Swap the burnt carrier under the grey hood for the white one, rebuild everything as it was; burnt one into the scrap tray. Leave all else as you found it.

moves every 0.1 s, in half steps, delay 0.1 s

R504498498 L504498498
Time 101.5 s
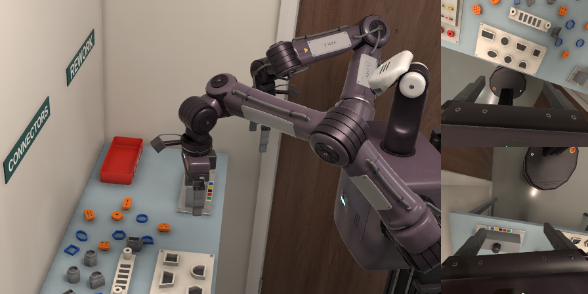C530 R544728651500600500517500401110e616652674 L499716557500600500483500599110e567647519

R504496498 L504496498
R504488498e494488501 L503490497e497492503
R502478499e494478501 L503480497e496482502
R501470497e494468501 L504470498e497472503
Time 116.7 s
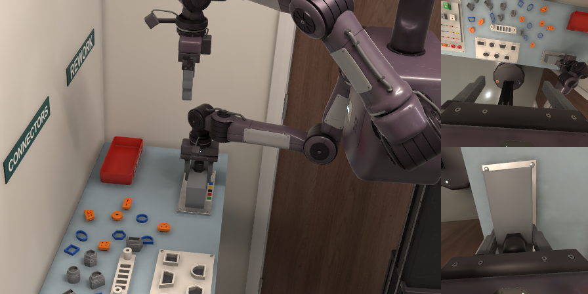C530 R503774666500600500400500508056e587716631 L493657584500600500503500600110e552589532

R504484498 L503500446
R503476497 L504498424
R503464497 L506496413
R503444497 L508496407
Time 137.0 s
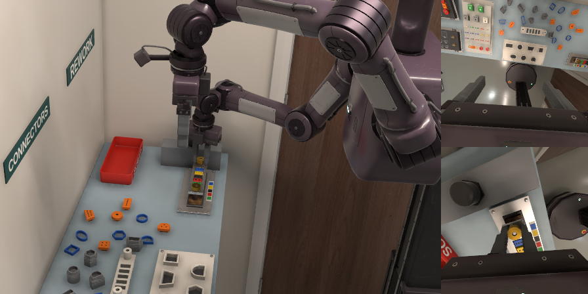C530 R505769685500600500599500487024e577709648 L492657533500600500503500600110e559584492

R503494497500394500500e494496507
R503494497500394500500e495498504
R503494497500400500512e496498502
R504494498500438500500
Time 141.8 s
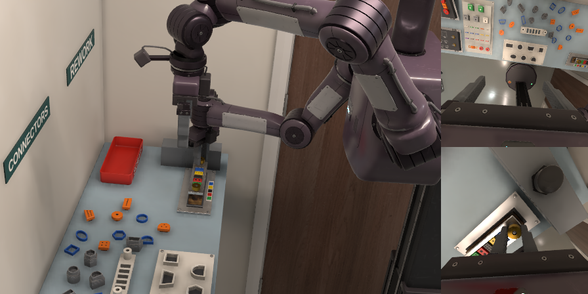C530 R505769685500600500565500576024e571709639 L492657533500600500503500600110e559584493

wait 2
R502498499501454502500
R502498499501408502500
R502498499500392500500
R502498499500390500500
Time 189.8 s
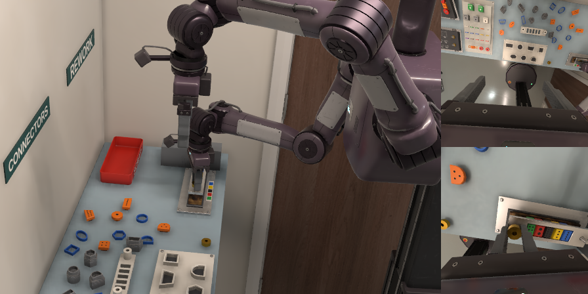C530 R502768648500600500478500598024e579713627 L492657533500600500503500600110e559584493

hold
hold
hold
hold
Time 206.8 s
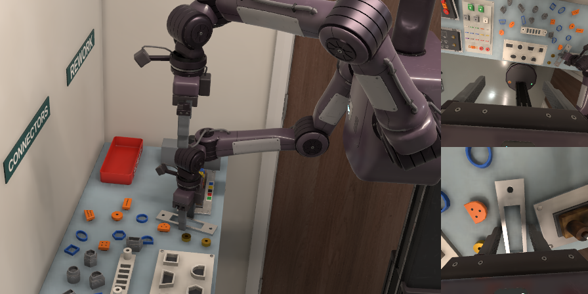C530 R496784625500600500536500593053e579713635 L492657533500600500503500600110e559584493

R504448498
R503442497500502500500
R496450491500514500500
R487460480500530500500
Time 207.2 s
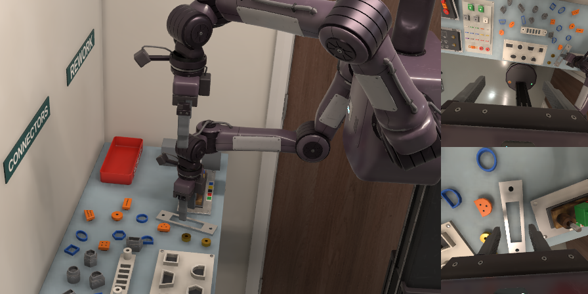C530 R496774625500600500537500593053e580714628 L492657533500600500503500600110e559584493

R473470462500546500500
R462476447500558500500
R459484439502562499500
R458490438502564499500
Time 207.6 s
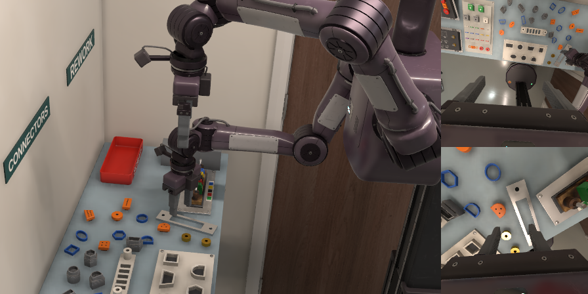C530 R489767615500600499569500572053e574711622 L492657533500600500503500600110e559584493

R459494439500564500500
R459496439499562503500
R458500438501562502500
R459504439500560500500
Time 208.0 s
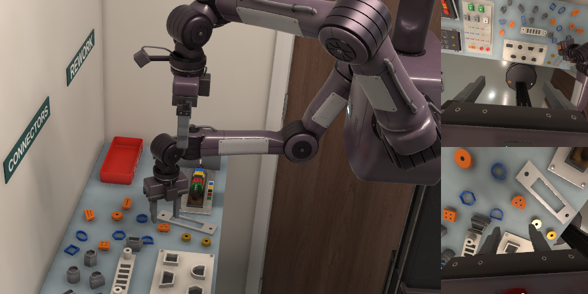C530 R480766603500600500593500537053e568708620 L492657532500600500503500600110e559584493

R467508453501550502500
R479510466501538502500
R490506482498520501500
R500500496498506501500
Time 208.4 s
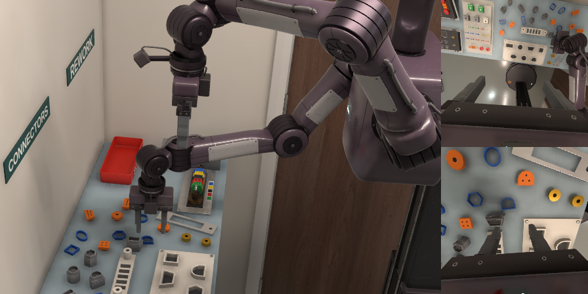C530 R472768592500600500600500497053e558702616 L492657532500600500503500600110e559584493

hold
hold
hold
hold
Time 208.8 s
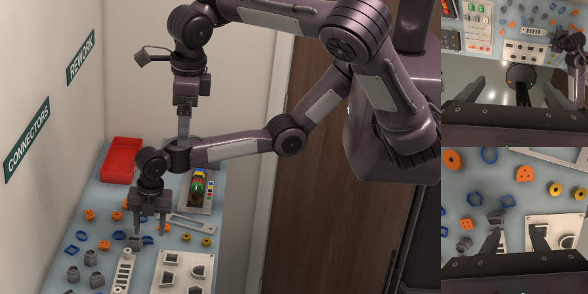C530 R472768591500600500600500496053e559702616 L492657533500600500503500600110e559584492

B502504500
B506514500
B512527500
B516538500
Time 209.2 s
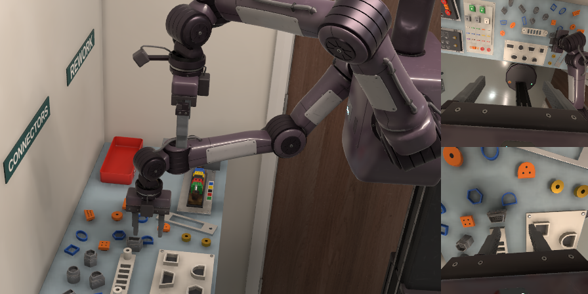C530 R471768589500600499600500496053e557702613 L491657531500600499503501600110e557584490

B519545501
B519545501
B517539500
B513528500
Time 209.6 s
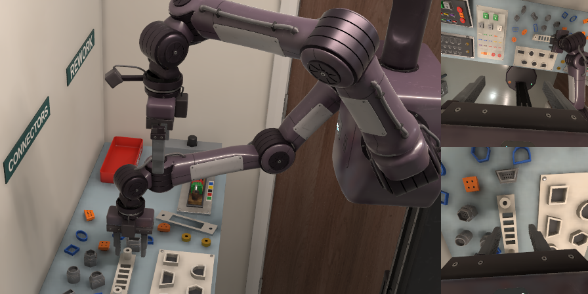C530 R461769567500600500600500496053e549701595 L481658507500600501502499600110e549584472

R509496516 B506514500
hold
hold
hold
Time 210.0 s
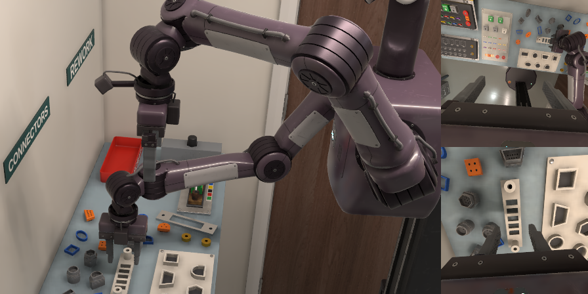C530 R459768563500600500600500496053e546702587 L479657504500600500503500600110e546583464

hold
hold
hold
hold
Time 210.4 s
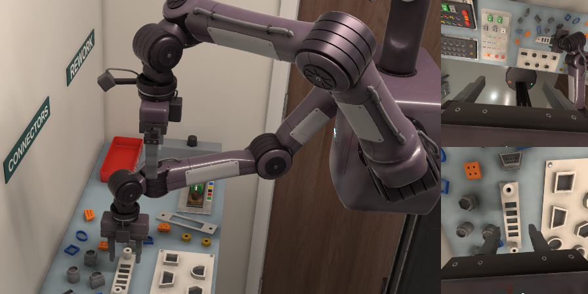C530 R459769563500600500600500496053e546702588 L479657504500600500503500600110e546584465

hold
hold
hold
R499498509500502500500
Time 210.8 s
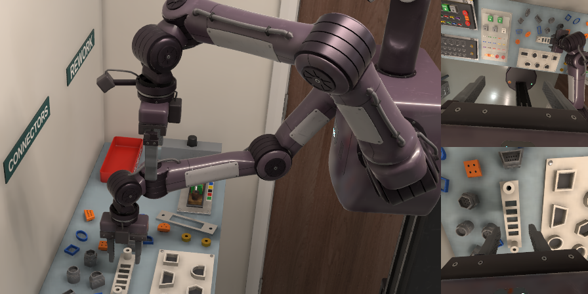C530 R459768563500600500600500496053e546702587 L479657504500600500503500600110e546584464

R496498515
R497498512500502500500
hold
hold
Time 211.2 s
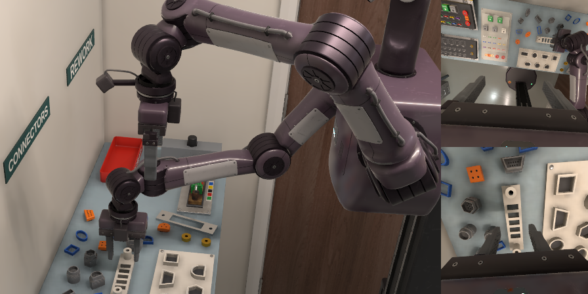C530 R458768565500600500600500495053e545701588 L479657504500600500503500600110e546584464

hold
hold
R502516499
R499534498
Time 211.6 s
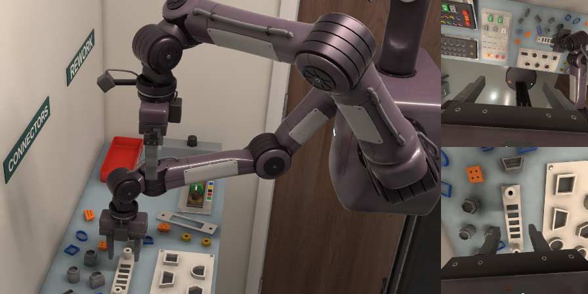C530 R458769565500600500600500494053e545702588 L479657504500600500503500600110e546584464

R499546498
R502548499
R504540500
R504530500
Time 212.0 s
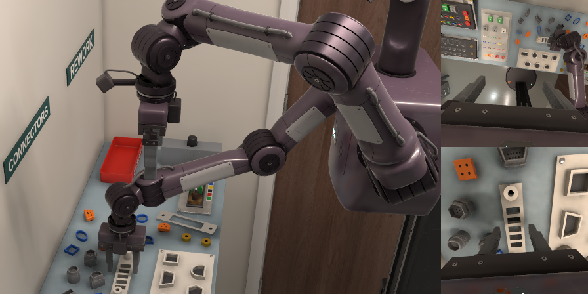C530 R458779565501600500600499494053e542699588 L479657504500600500503500600110e546584464

R504520500
R505512502
R503504501
hold
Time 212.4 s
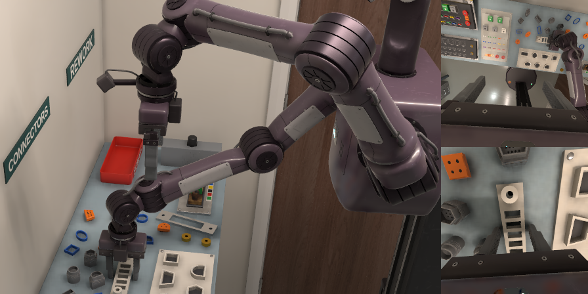C530 R458784565500600500600500494053e540697587 L479657504500600500503500600110e546584464

hold
R505498502501500502460
R505498502501500502460
R505496502500500500460
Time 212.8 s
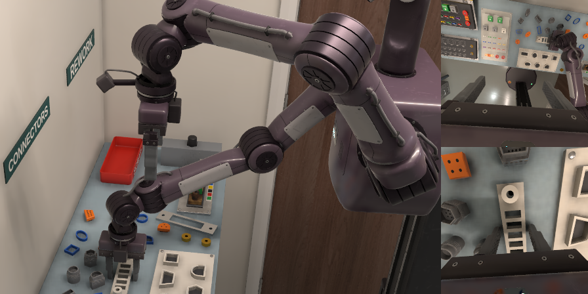C530 R458784565500600500600500495053e540697587 L479657504500600500503500600110e546584464

hold
hold
R503498501498500501460
R503498501498500501490
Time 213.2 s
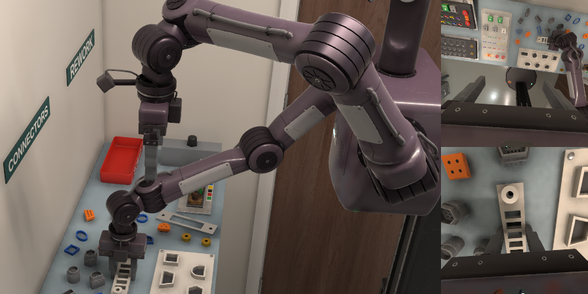C530 R458784565500600500600500494040e540697587 L479657504500600500503500600110e546584464

R504498500500500500490
R504498500500500500490
hold
hold
hold
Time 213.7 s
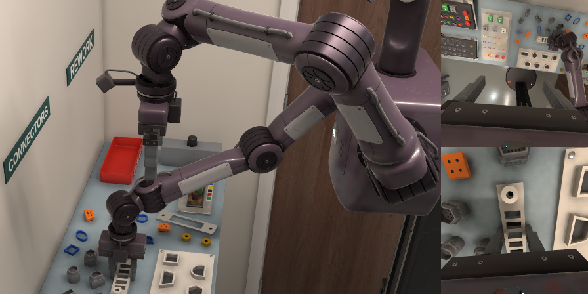C530 R458784565500600500600500494040e540697587 L479657504500600500503500600110e546584464

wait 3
R505498502
hold
hold
R505480502
R503460503
R503444503
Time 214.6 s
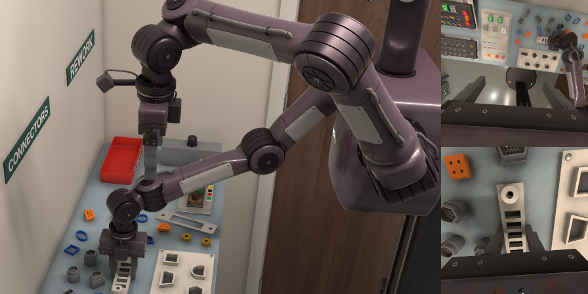C530 R458781565500600500600500495040e541698588 L479657504500600500503500600110e546584464

R505438507
R508448525
R512464547
R519478575
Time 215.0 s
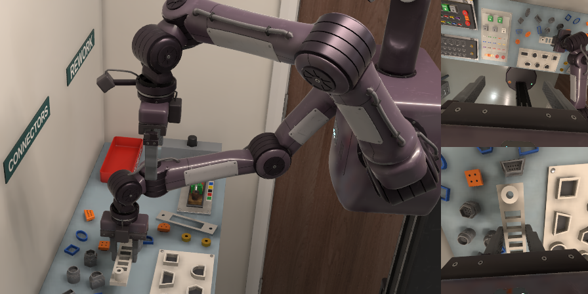C530 R459769570500600500600500494040e547703591 L479657504500600500503500600110e546584464

R523482595
R525486605
R523490605
R524494603
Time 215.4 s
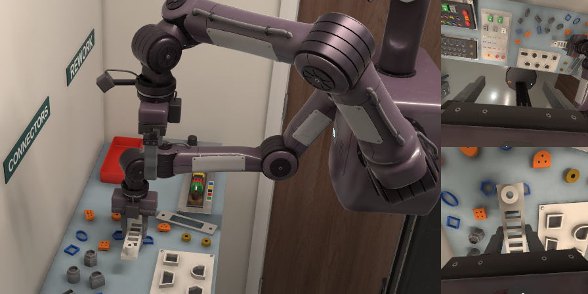C530 R463767589500600500600500494040e552707596 L479657504500600500503500600110e546584464

R524494603500502500500
R524496603
R523498603
R524500601
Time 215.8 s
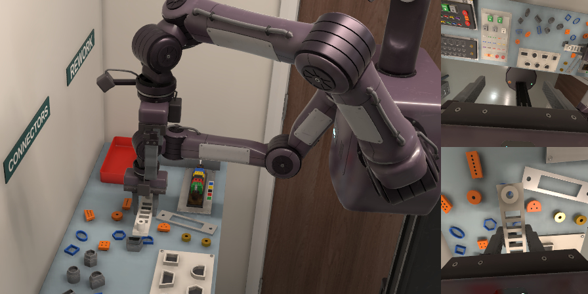C530 R468766612500600499600500494040e557709602 L479657504500600500503500600110e546584464

R524500601
R524502603
R524504601
R524506601
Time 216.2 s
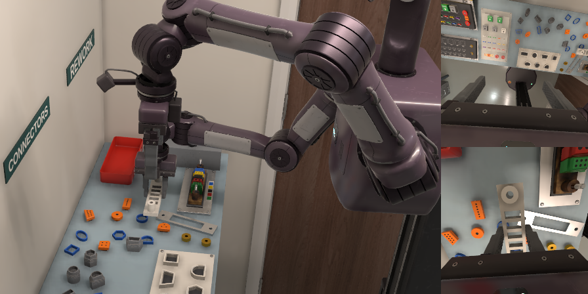C530 R473767635500600499600500494040e558709609 L479657504500600500503500600110e546584464

R522510597
R519516579
R514520553e497490529
R508510525
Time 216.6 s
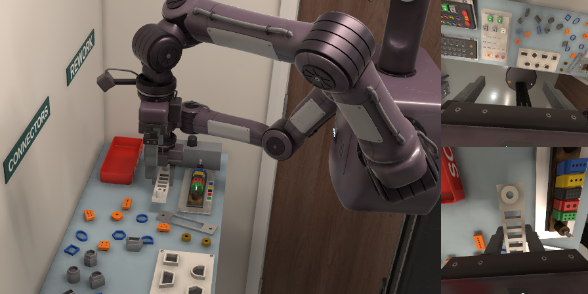C530 R477771655500600499600500494040e558706618 L479657505500600500503500600110e546584464

R504500505
hold
hold
hold
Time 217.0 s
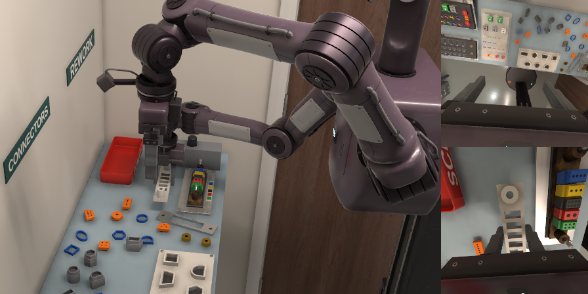C530 R478772657500600500600500494040e558706620 L479657504500600500503500600110e546584464

hold
R503496497
R500496496
hold
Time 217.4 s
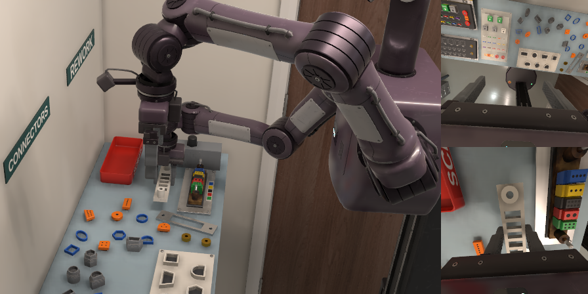C530 R478772657500600499600500494040e558706620 L479657505500600500503500600110e546584464

hold
R503496497
hold
B501496500
B502486501
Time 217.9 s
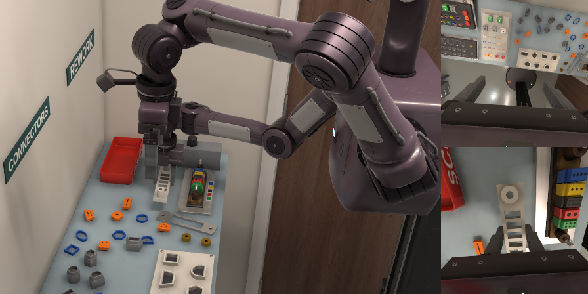C530 R478772657500600500600500494040e558706619 L479657505500600500503500600110e546584464

B503473501
B504464501
B505463501
B504470501
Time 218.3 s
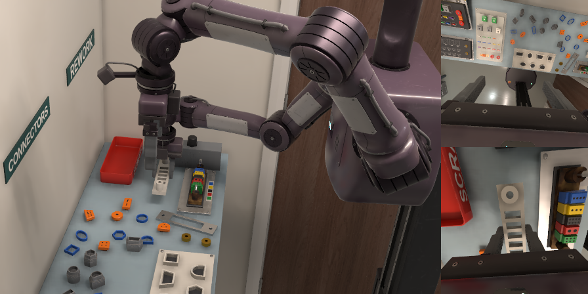C530 R476772668500600500600500494040e556706630 L478657515500600500502500600110e545584475

B502483500
hold
hold
hold
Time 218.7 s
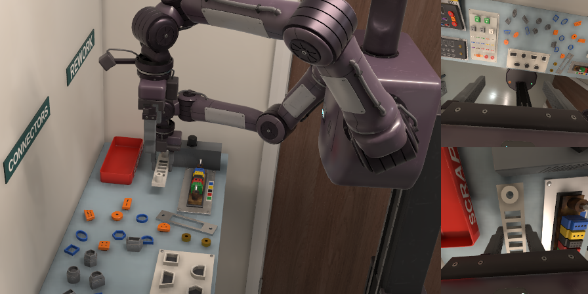C530 R475773676500600499600500494040e556706638 L477657524500600499502501600110e544584483

hold
hold
hold
hold
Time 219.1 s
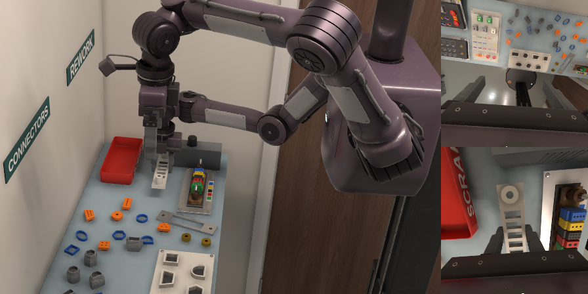C530 R475772674500600500600500494040e555706637 L478657522500600500502500600110e544584482

hold
hold
L504500489
R505494496
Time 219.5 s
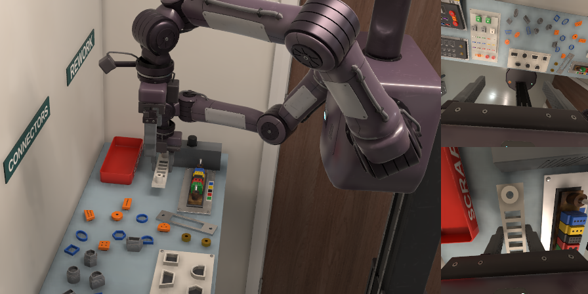C530 R475772675500600500600500494040e556706638 L478657523500600500502500600110e544584483

R506500498
R506524498502502499500
R504544498
R504544500501500502500
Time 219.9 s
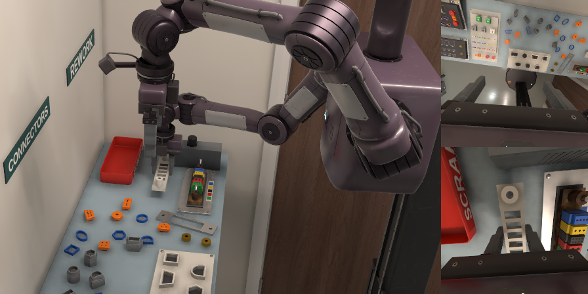C530 R476776674501600500600499493040e556706638 L477657523500600500502500600110e544584483

R503532497
R503520497
R501508497500500500500
R501502497
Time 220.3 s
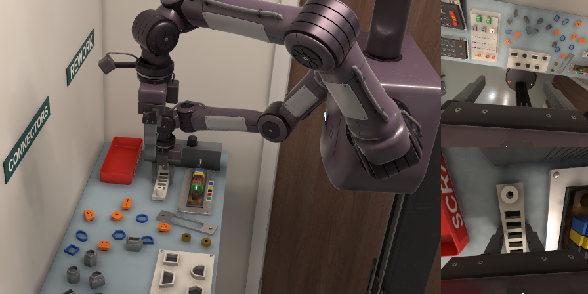C530 R476783674500600500600500493040e556705640 L477657523500600500502500600110e544584483

hold
hold
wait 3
R504496498
R506496498
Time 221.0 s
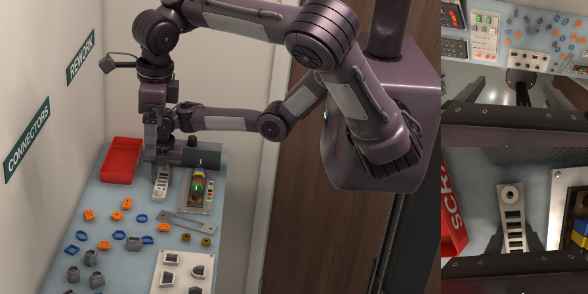C530 R476783674500600500600500494040e555705640 L477657523500600500502500600110e544584483

hold
hold
hold
R501496497500500500513
hold
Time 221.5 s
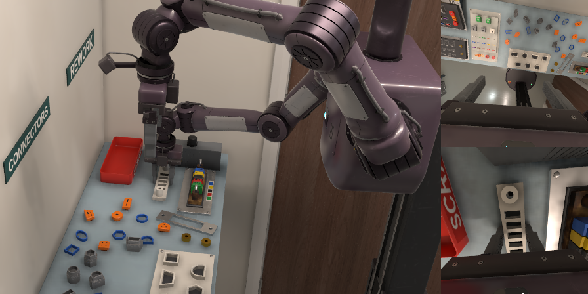C530 R476783674500600500600500493040e556705640 L477657523500600500502500600110e544584483

hold
hold
hold
R504498498
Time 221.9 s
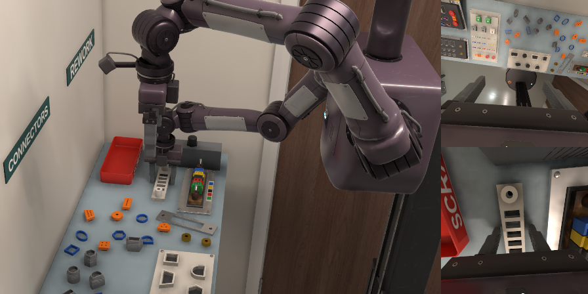C530 R476783674500600500600500493053e555705640 L477657523500600500502500600110e544584483

hold
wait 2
R503480497
R503462497
R503450497
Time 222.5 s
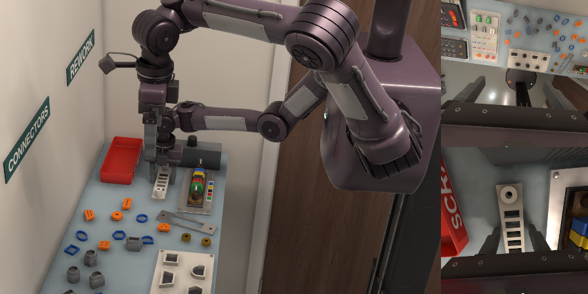C530 R476782674500600500600500493053e556705640 L477657523500600500502500600110e544584483

R505444496500500500482
R517446488
R532454478
R555466461
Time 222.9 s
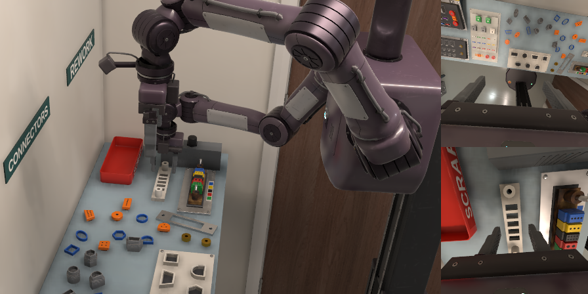C530 R477771673500600500600500493053e558708636 L477657523500600500502500600110e544584483

R575476446500502500500
R586486441
R584494442
R569504453
